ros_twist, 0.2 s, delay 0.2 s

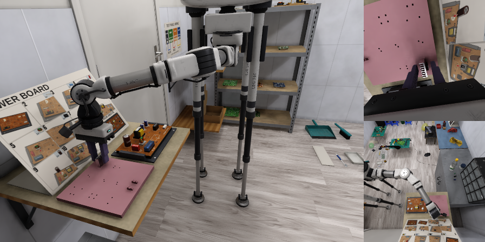R 765 -421 26, 9 -1 -100, -17 -99 0, 32. Base. Camera 1258 -48 437, -87 -16 -47, -15 99 -6

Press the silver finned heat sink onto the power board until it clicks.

twist: {linear: {x: 0.000, y: 0.000, z: 0.000}, angular: {x: 0.00, y: 0.00, z: 0.00}}
gripper: {position: 0.008}
cmd_vel: {linear: {x: 0.000, y: 0.000}, angular: {z: 0.00}}
